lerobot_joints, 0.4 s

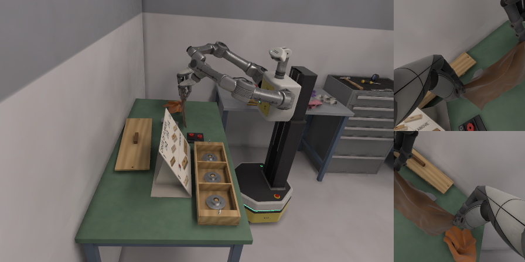R joints 105 55 -85 84 -96 66 -130, 704 -108 233, 0 -1 -100, 99 10 0, 0, tips 17 42 135, 18 56 136, 7 49 68, -11 47 60. L joints 100 52 -75 84 -101 72 -130, 704 87 233, 0 0 -100, -99 10 0, 0, tips 18 -44 133, 18 -57 134, 7 -48 68, -11 -47 60. Torso joints 608. Base. Camera 814 1566 866, -12 -85 -51, -99 10 7
{"right_j1.pos": 104.9, "right_j2.pos": 54.9, "right_j3.pos": -84.7, "right_j4.pos": 84.3, "right_j5.pos": -96.0, "right_j6.pos": 66.5, "right_j7.pos": -130.3, "right_grip.pos": 0, "right_thumb_x.pos": 17.0, "right_thumb_y.pos": 41.7, "right_thumb_z.pos": 135.3, "right_index_x.pos": 18.3, "right_index_y.pos": 56.0, "right_index_z.pos": 135.8, "right_middle_x.pos": 6.9, "right_middle_y.pos": 48.6, "right_middle_z.pos": 67.7, "right_ring_x.pos": -10.7, "right_ring_y.pos": 46.9, "right_ring_z.pos": 60.1, "left_j1.pos": 99.6, "left_j2.pos": 51.8, "left_j3.pos": -74.9, "left_j4.pos": 83.5, "left_j5.pos": -101.4, "left_j6.pos": 72.5, "left_j7.pos": -129.7, "left_grip.pos": 0, "left_thumb_x.pos": 17.7, "left_thumb_y.pos": -44.4, "left_thumb_z.pos": 132.6, "left_index_x.pos": 18.0, "left_index_y.pos": -57.5, "left_index_z.pos": 133.7, "left_middle_x.pos": 6.8, "left_middle_y.pos": -48.3, "left_middle_z.pos": 67.7, "left_ring_x.pos": -10.8, "left_ring_y.pos": -46.9, "left_ring_z.pos": 60.4, "t1.pos": 608.1, "forward.pos": 0.0, "left.pos": 0.0, "turn_left.pos": 0.0}

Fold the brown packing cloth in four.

{"right_j1.pos": 104.9, "right_j2.pos": 54.9, "right_j3.pos": -84.8, "right_j4.pos": 84.3, "right_j5.pos": -96.0, "right_j6.pos": 66.5, "right_j7.pos": -130.3, "right_grip.pos": 0, "right_thumb_x.pos": 21.0, "right_thumb_y.pos": 73.7, "right_thumb_z.pos": 121.3, "right_index_x.pos": 23.6, "right_index_y.pos": 25.3, "right_index_z.pos": 120.1, "right_middle_x.pos": 7.0, "right_middle_y.pos": 47.8, "right_middle_z.pos": 68.4, "right_ring_x.pos": -10.7, "right_ring_y.pos": 47.0, "right_ring_z.pos": 60.2, "left_j1.pos": 99.6, "left_j2.pos": 51.8, "left_j3.pos": -74.9, "left_j4.pos": 83.5, "left_j5.pos": -101.4, "left_j6.pos": 72.5, "left_j7.pos": -129.7, "left_grip.pos": 0, "left_thumb_x.pos": 19.7, "left_thumb_y.pos": -67.4, "left_thumb_z.pos": 121.6, "left_index_x.pos": 22.0, "left_index_y.pos": -36.2, "left_index_z.pos": 123.5, "left_middle_x.pos": 6.8, "left_middle_y.pos": -48.3, "left_middle_z.pos": 67.7, "left_ring_x.pos": -10.8, "left_ring_y.pos": -47.0, "left_ring_z.pos": 60.4, "t1.pos": 608.1, "forward.pos": 0.0, "left.pos": 0.0, "turn_left.pos": 0.0}
